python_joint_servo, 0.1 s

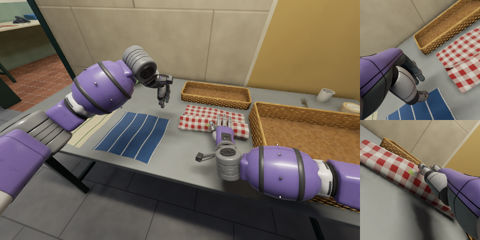R joints 98 29 -106 103 -5 -74 105, 586 -45 3, 47 0 -88, 88 0 47, 30, tips 55 104 75, 27 145 94, 4 153 102, -18 145 98. L joints 87 41 -46 97 43 -84 39, 619 201 134, 0 0 -100, -100 0 0, 22, tips 15 -28 124, 21 -65 126, 4 -65 125, -12 -66 122. Torso joints 387. Base. Head 14 43. Camera 180 21 471, 71 18 -68, 25 -97 0
right.servo_j([1.710, 0.507, -1.845, 1.802, -0.079, -1.297, 1.831])
right.gripper.move(0.030)
right.move_thumb(0.055, 0.104, 0.075)
right.move_index(0.027, 0.145, 0.094)
right.move_middle(0.004, 0.153, 0.102)
right.move_ring(-0.018, 0.145, 0.098)
left.servo_j([1.520, 0.710, -0.809, 1.695, 0.748, -1.458, 0.684])
left.gripper.move(0.022)
left.move_thumb(0.015, -0.028, 0.124)
left.move_index(0.021, -0.065, 0.126)
left.move_middle(0.004, -0.065, 0.125)
left.move_ring(-0.012, -0.066, 0.122)
torso.move(0.387)
base.move(0.000, 0.000, 0.000)
head.move(0.251, 0.752)

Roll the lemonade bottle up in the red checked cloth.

right.servo_j([1.711, 0.504, -1.842, 1.791, -0.078, -1.288, 1.829])
right.move_index(0.027, 0.143, 0.098)
left.gripper.move(0.023)
left.move_thumb(0.015, -0.027, 0.124)
left.move_middle(0.004, -0.066, 0.126)
left.move_ring(-0.012, -0.065, 0.121)
